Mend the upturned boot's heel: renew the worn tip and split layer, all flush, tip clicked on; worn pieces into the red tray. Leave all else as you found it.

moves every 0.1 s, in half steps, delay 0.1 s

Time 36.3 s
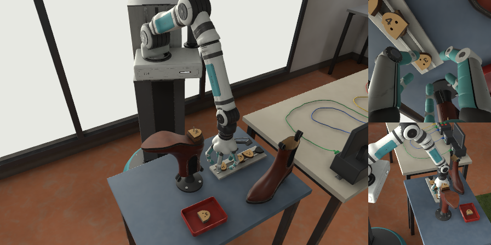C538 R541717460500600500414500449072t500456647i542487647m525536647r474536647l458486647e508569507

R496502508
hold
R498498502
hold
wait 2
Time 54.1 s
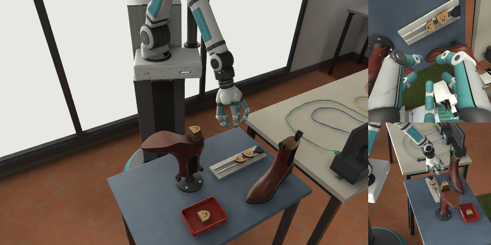C538 R551671472524593473556464426053t500466647i533490647m520528647r480528646l468489647e491536540

R542546521520562480500
R542548519522562482500
R540548519524564486500
R542548521526564491500
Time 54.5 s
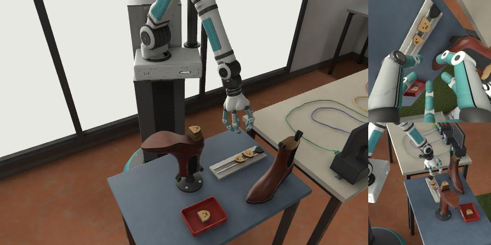C538 R561682476525594475511472405053t500466647i533490647m520528647r480528646l468489647e500542535

R544548521528562495500
R546548521528562501500
R546550521526562505500
R550552523524564508500
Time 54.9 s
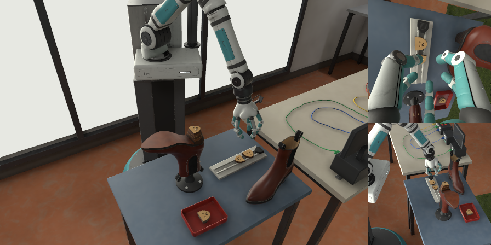C538 R570693481518597484465492407053t500466647i533490647m520528647r480528646l468489647e511551530

R552556525524564510500
R554560525520562510500
R554566525516558510500
R546562523510550510500
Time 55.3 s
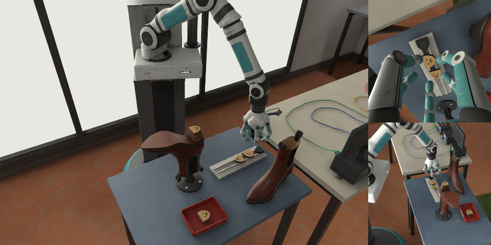C538 R581706486506600496426501433053t500466647i533490647m520528647r480528646l468489647e524565527

R528550517504534506500
R512530508502518500500
R500512502
R498500500500502498500
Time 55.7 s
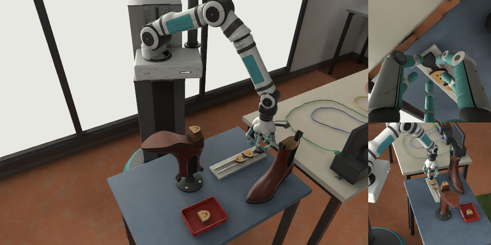C538 R588717490499600500411500455053t500466647i533490647m520528647r480528646l468489647e532577526

hold
hold
Rm509512501r491513501
hold
Rm509512501r490514501
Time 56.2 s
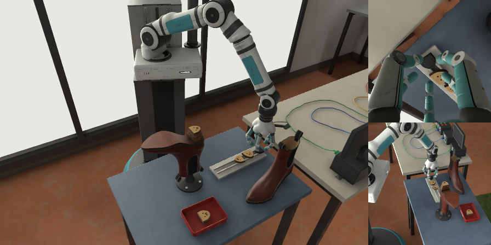C538 R589717489500600500410500455055t500466647i533490647m521529647r479529647l468489647e532577526

Rm509512499r490513500
Rm507510499r492511499
hold
hold
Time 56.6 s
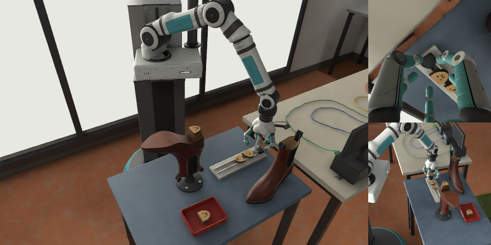C538 R588717489500600500410500455081t500466647i533490647m532545647r466546648l468489647e532577526

hold
hold
R496518502
R496536502
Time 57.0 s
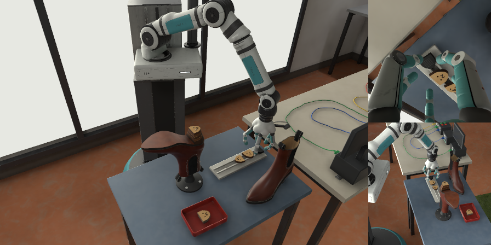C538 R589718489500600500411500455087t500466647i533490647m534548647r464550647l468489647e532577526

R496542502
R498534502
R498518502
R498504502
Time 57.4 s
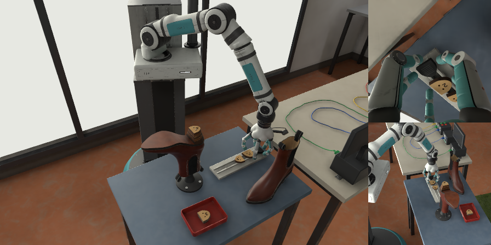C538 R588726489500600500410500455087t500466647i533490647m534548647r464550647l468489647e534583524

hold
hold
Ri490503500l510503500
Ri491503501l509503501
Ri491503501l510503501
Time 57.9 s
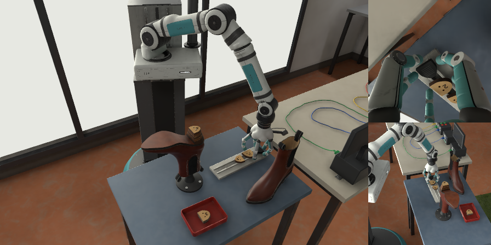C538 R588727490500600500411500455087t500466647i529491647m534548647r464550647l471490647e534584524

Ri490503499l510503499
Ri488503499l513504498
Ri487503498l514504496
Ri485502496l514504495
